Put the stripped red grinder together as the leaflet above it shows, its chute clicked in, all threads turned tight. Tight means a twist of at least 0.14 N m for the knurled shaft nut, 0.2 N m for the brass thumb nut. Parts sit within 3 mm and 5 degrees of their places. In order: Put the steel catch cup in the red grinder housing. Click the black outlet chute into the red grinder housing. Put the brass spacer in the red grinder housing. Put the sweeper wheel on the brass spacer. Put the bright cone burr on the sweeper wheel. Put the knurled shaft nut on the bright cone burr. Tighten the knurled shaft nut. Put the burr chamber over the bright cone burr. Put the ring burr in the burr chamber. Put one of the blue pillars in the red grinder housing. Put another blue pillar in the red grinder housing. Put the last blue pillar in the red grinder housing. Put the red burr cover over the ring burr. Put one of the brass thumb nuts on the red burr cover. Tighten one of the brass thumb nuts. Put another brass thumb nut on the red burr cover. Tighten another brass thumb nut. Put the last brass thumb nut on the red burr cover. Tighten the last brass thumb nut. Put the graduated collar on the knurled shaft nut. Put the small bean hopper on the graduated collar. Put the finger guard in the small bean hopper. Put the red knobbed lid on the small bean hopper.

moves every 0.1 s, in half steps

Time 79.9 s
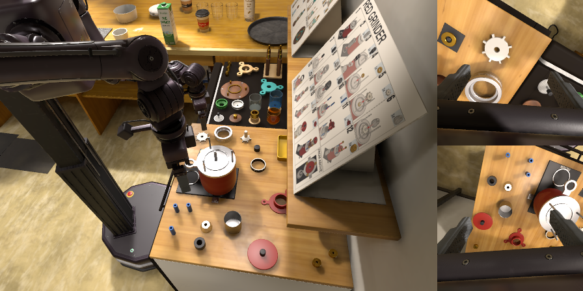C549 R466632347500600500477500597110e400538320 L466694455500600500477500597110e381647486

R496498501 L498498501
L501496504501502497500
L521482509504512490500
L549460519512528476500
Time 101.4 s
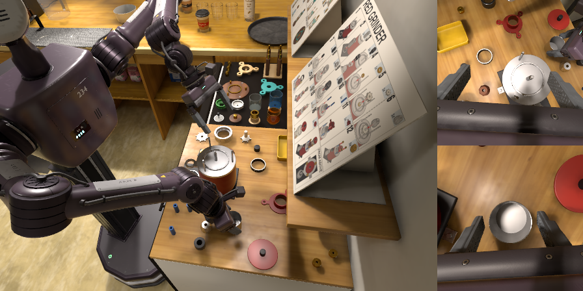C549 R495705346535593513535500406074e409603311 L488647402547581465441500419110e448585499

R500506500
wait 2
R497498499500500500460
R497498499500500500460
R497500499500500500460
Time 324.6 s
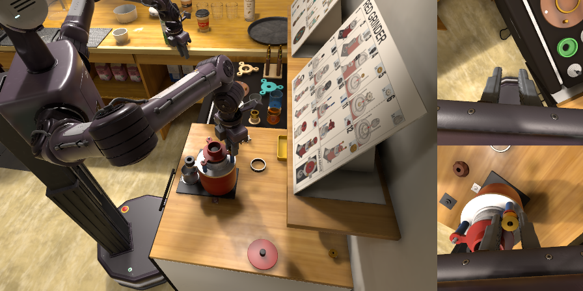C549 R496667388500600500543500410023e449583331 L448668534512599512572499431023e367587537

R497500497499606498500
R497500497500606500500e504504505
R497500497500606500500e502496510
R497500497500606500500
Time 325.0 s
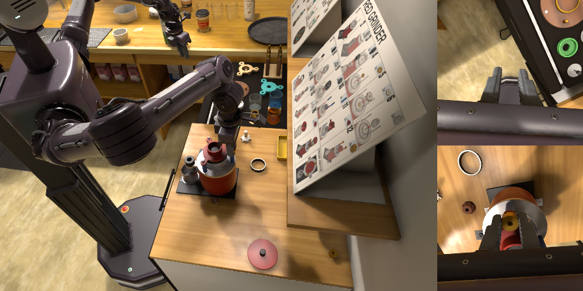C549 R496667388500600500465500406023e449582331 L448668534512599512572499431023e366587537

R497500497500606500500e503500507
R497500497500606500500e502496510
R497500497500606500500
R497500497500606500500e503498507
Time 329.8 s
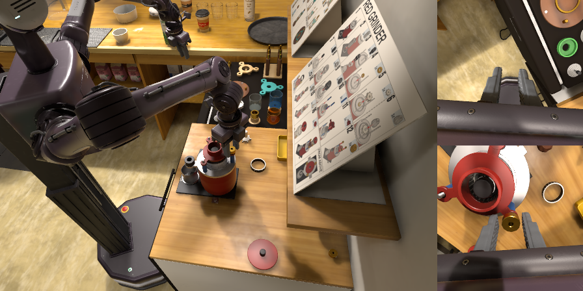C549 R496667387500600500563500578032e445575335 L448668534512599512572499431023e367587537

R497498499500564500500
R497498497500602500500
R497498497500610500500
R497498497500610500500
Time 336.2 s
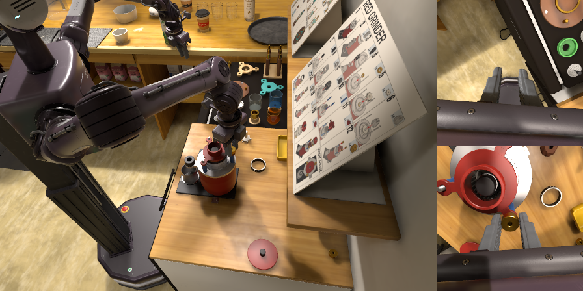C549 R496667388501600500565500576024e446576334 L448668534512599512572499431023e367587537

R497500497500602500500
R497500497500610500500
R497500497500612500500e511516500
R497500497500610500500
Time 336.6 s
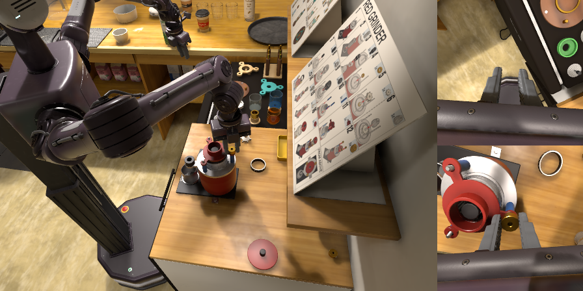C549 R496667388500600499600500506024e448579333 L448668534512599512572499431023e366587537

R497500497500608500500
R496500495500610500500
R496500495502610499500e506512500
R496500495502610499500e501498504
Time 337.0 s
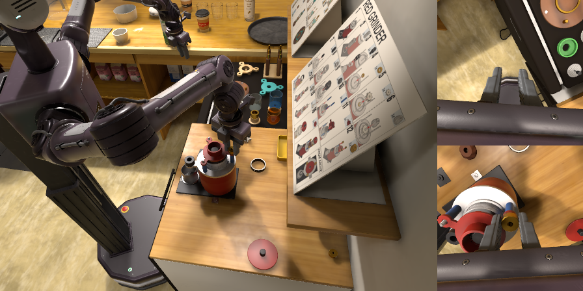C549 R496667388500600500572500431024e449583331 L448668534512599512572499431023e366587537

R495500498500610500500
R495500498500608500500e505502507
R495500498500608500500e501496508
R495500498500608500500
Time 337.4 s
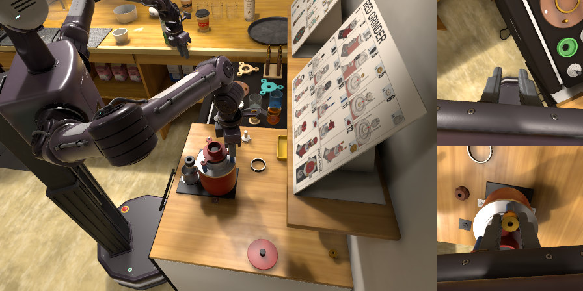C549 R496667388500600500498500400024e449582331 L448668534512599512572499431023e366587537

R495500498500610500500e503500507
R495500498500610500500
R495500498500608500500e505502507
R495500498500608500500e501494508
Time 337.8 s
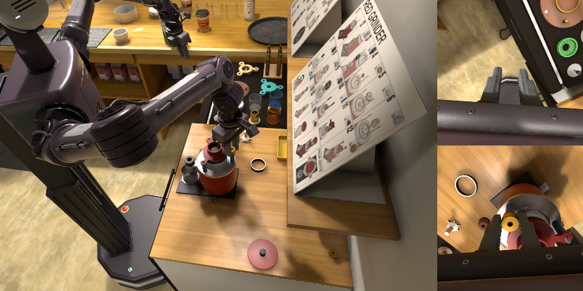C549 R496667387500600500425500434024e449583331 L448668534512599512572499431023e366587537

R495500498500608500500
R495500498500608500500e503502507
R495500498500610500500e501496508
R495500498500610500500
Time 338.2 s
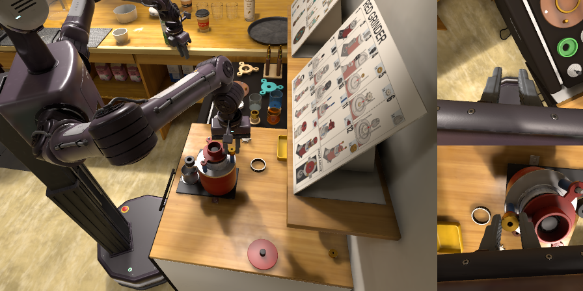C549 R496667387500600500401500511024e449582331 L448668534512599512572499431023e366588537

R497500497500608500500e502500506
R497500497500608500500e501496508
R497500497499610498500e504502505
R497500497499610498510e502498506
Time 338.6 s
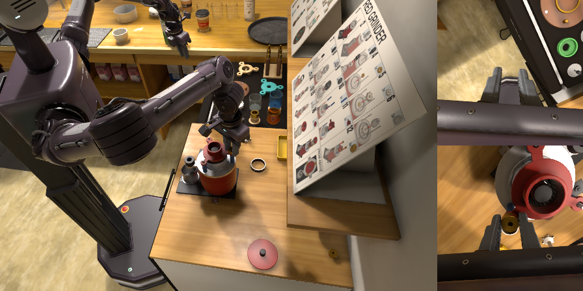C549 R496667388500600500441500581024e449583331 L447668534512599512572499431023e366587537

R497500497500608500508
R497500497500602500500
R497500499499564498500e506506504
hold
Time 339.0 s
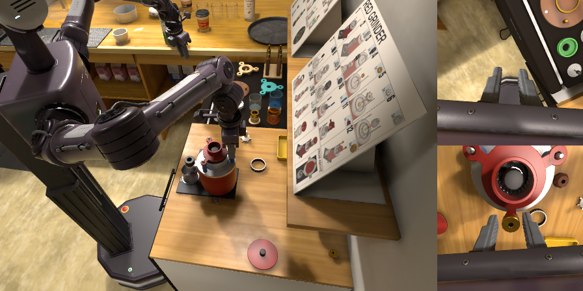C549 R496667387500600500505500600034e450584331 L448668534512599512572499431023e367587537

R497498499500502500500
hold
hold
hold
R499500498500454500500
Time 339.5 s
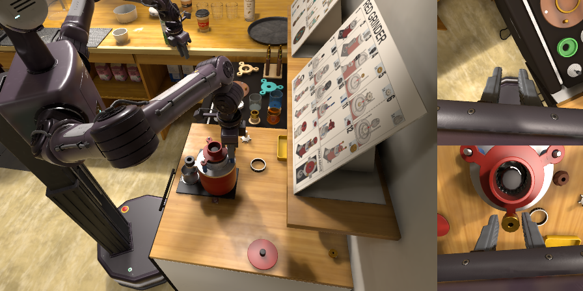C549 R496667387500600499506501600032e449584331 L448668534512599512572499431023e367587537

R499500498500408500500
R497498499500392500500e494482511
R497498499500392500500
R497498499500390500500
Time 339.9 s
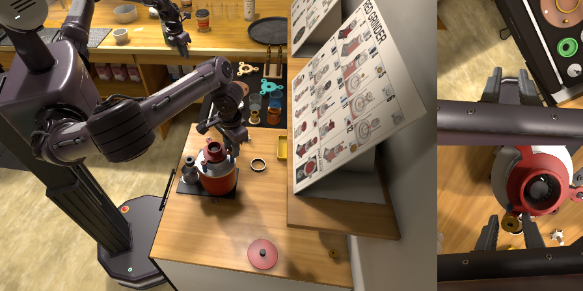C549 R496667387500600499436501577032e448581332 L448668534512599512572499431023e367587537

R497498499500390500500e495482515
R499498498500392500500
R499498496500392500500
R497500497500390500500e501496508
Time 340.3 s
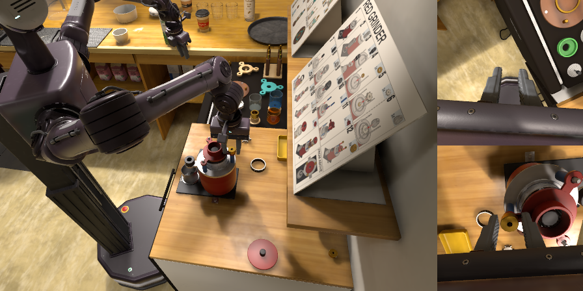C549 R496667387500600500400500505032e446577334 L448668534512599512572499431023e367587537

R497500499500390500500
R497500499500392500500e506504504
R499498498500392500500
R499498496500392500500e506506504
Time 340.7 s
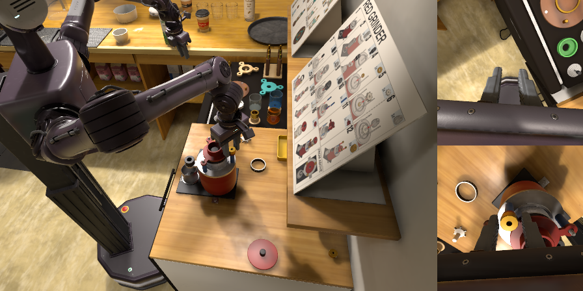C549 R496667388500600500429500430032e446577334 L448668534512599512572499431023e367587537

R499498498500390500500
R497500499500390500500e504504505
R497498499500392500500
R497500497500392500500e504502505
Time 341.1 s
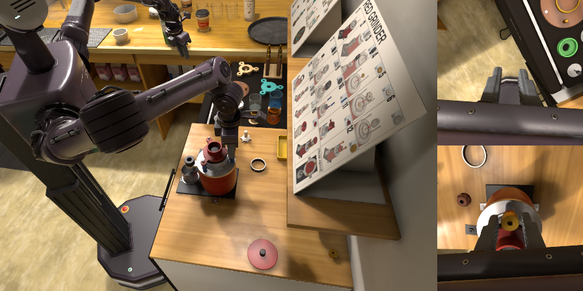C549 R496667388500600500504500400032e446577334 L448668534512599512572499431023e367587537

R499498496500390500500
R497500497500390500500e506506504
R497498499500392500500
R497500499501392502500e503500507
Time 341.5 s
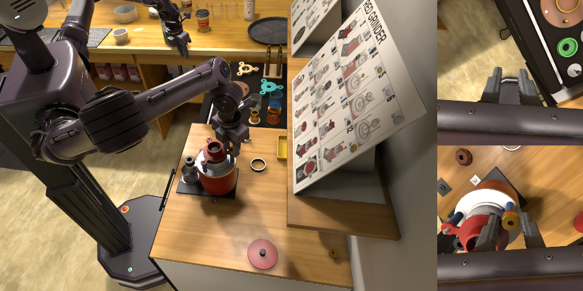C549 R496667387500600500576500435032e446577334 L447668534512599512572499431023e367587537

R499498498500390500500e507504506
R497500499500390500500
R497498499500392500500e506506504
R497498497500392500500
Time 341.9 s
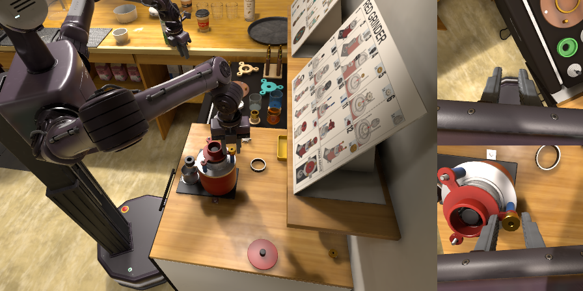C549 R496667388500600500599500512032e447577334 L448668534512599512572499431023e367587537

R499500496500390500468
R499498498500390500500e502498510
R497498499500398500500
R497500499500438500500
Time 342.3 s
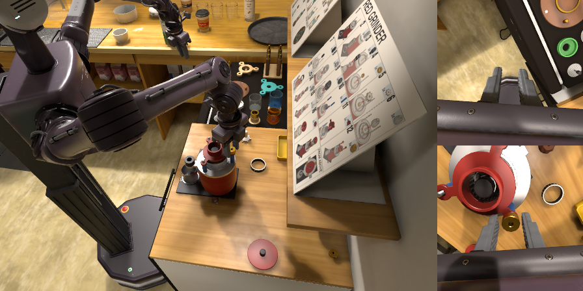C549 R496667387500600500559500580031e446576334 L447668534512599512572499431023e367588537

R497498499500478500500
hold
hold
hold
hold
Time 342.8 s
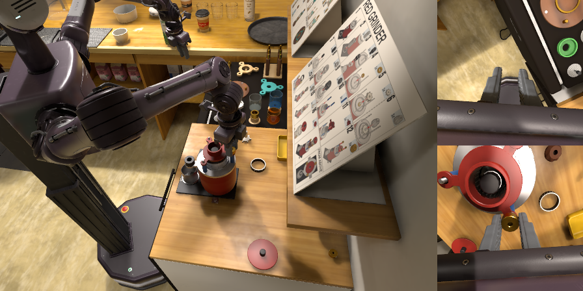C549 R496667388501600500551500586023e446576334 L448668534512599512572499431023e366588537

R497498497500548500500
R497498497500594500500
R497498497500608500500
R497498497500608500500
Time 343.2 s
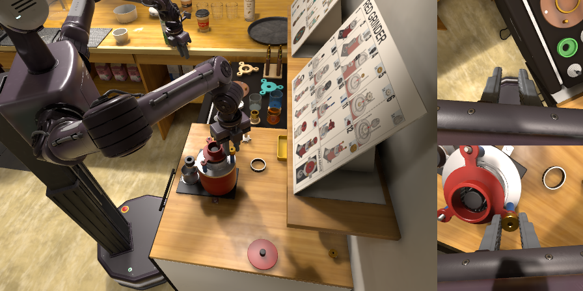C549 R496667388500600499593500537023e447579333 L448668534512599512572499431023e366588537

R497498497500608500500
R497498497500610500500e511516500
R497498497500610500500
R497498497500604500500
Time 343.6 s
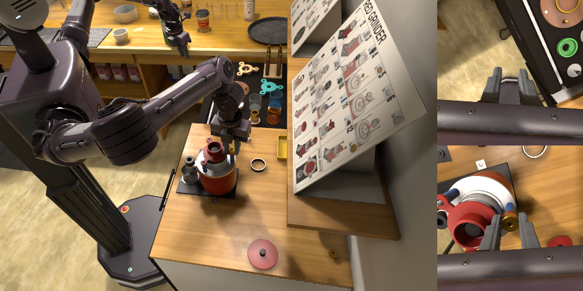C549 R496667388500600499590500457023e449583331 L448668534512599512572499431023e366587537

R497498497500496500500
hold
hold
hold
hold
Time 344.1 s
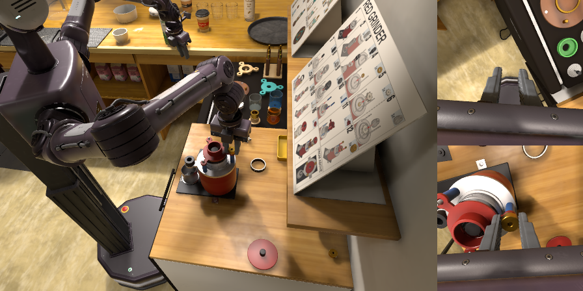C549 R496667388500600499595500467023e449584331 L448668534512599512572499431023e366587537

R497498497500518500500
R497498497500536500500e503498507
R497498497500542500500e498488512
R497498497500544500500
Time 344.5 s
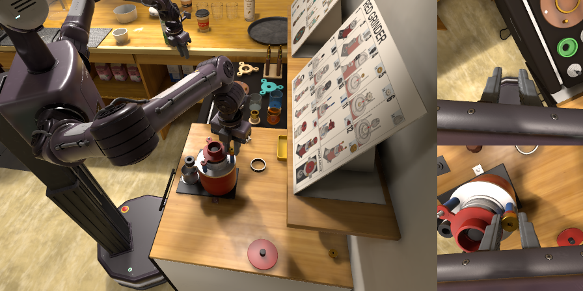C549 R496667388500600499585500448023e449583332 L448668534512599512572499431023e366587537

R497498497500544500500
R497498497500544500500e504502505
R497498497499544498500
R497498497499544498500
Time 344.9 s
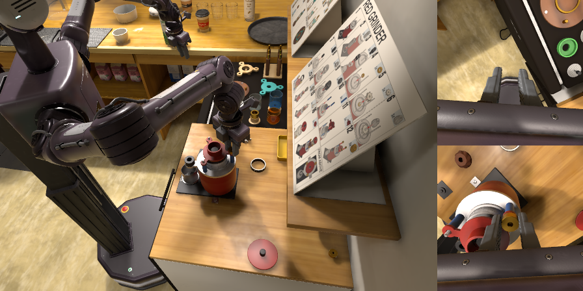C549 R496667388500600499563500423023e449583331 L448668534512599512572499431023e366587537

R497498497500544500500e503500507
R497498497500540500500e498488512
R497498497500524500500
hold
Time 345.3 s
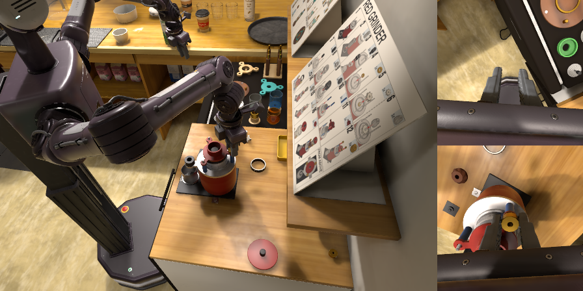C549 R496667388500600500540500408023e449582332 L448668534512599512572499431023e366587537

R497498497500502500500
hold
hold
R497498497500544500500
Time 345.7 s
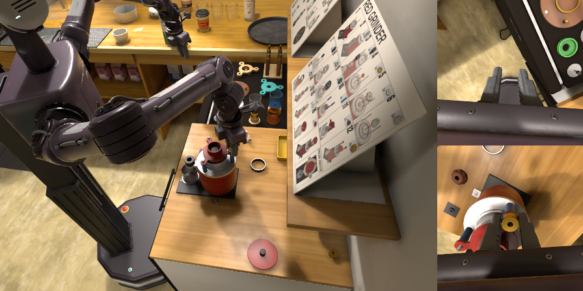C549 R496667388500600499539500408023e449582332 L448668534512599512572499431023e366587537

R497498497500588500500e508510503
R497498497499606498500e503498507
R497498499499606498500
R497498499500606500500e505502507
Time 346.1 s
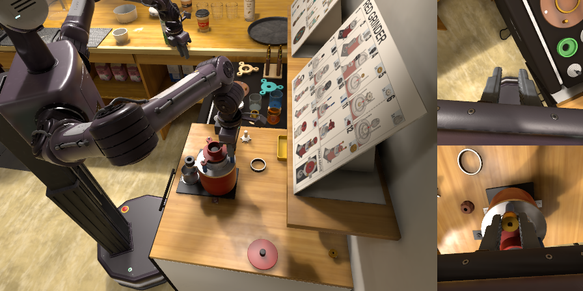C549 R496667388500600499468499405023e449583331 L448668534512599512572499431023e366587537

R497498499500606500500e500494511
R497498499500608500500
R497498499499608498500e502500506
R497498499499608498500e501494508
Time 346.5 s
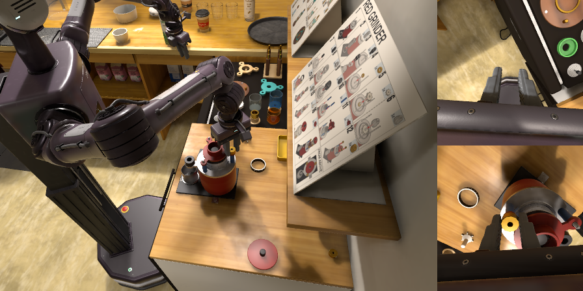C549 R496667387500600499409500457023e449583332 L448668534512599512572499431023e367588536

R497498499500482500500e504504505
hold
hold
hold
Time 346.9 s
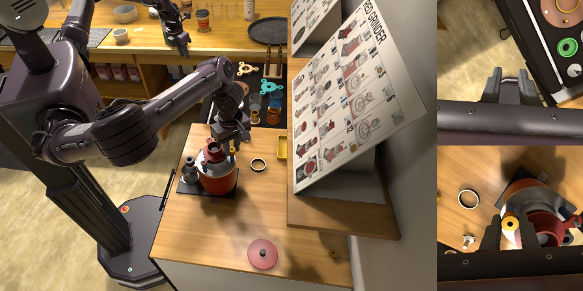C549 R496667388500600499413500451024e449583331 L448668534512599512572499431023e367588536

hold
R497500499500518500500
R497500499500536500500e499490509
R499500496500544500500
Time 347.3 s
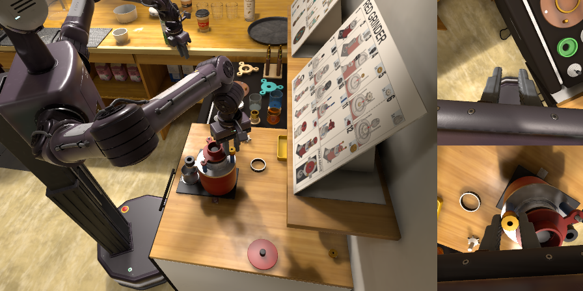C549 R496667388500600500408500462024e449583332 L447668534512599512572499431023e367587536

R497498499500492500500e506508504
hold
hold
hold
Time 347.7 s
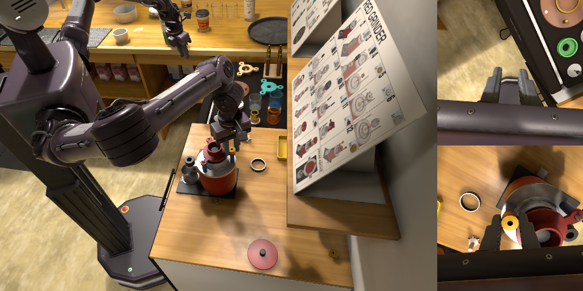C549 R496667388500600499409500459023e449584332 L448668534512599512572499431023e367588536

hold
R499500498500522500500
R499500498500546500500e499492509
R499498498500556500500
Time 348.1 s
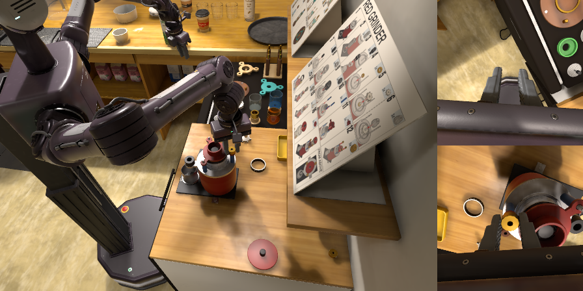C549 R496667388500600499402500479024e449583332 L447668534512599512572499431023e367588536

R497498499499554498500
R497498499500534500500
R497498497500512500510
R497500497500502500508
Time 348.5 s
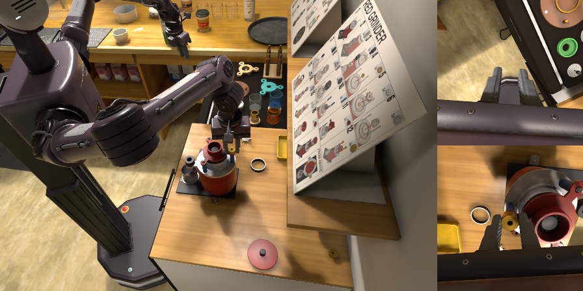C549 R496667388500600499400500499023e449584332 L448668534512599512572499431023e367588536

hold
hold
hold
R499498498
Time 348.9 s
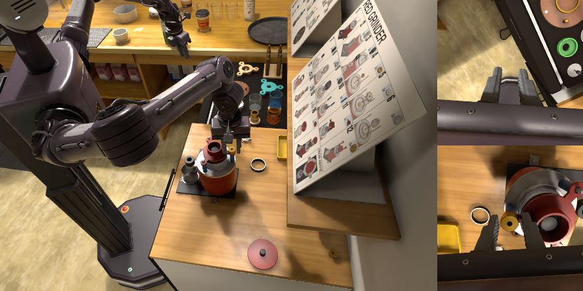C549 R496667388500600499400500499032e449584332 L447668534512599512572499431023e366588536

hold
hold
hold
R497480499e497486508
R493460499500498500511e486468512
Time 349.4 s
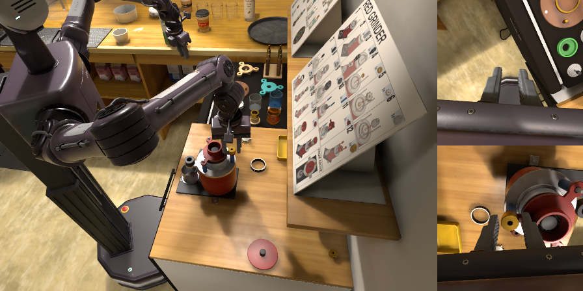C549 R496666388500600499400500499032e449582332 L448668534512599512572499431023e367588536

R474442500495492498500e473446519
R458436502487484499500e466434533
R473460518480468497500e478440569
R496494534474454495500e498460598
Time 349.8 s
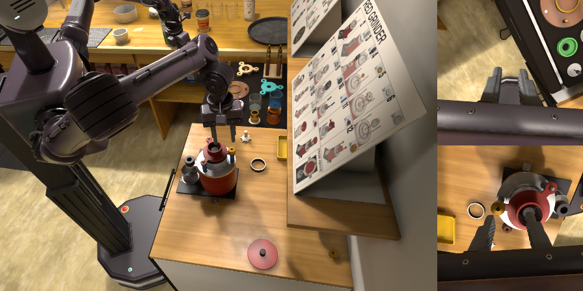C549 R491655389502600491401501485043e443570339 L447668534512599512572499431023e367588537

R509510544471448492500
R512516545472448490500
R510516541475448486500
R509514537476446484500
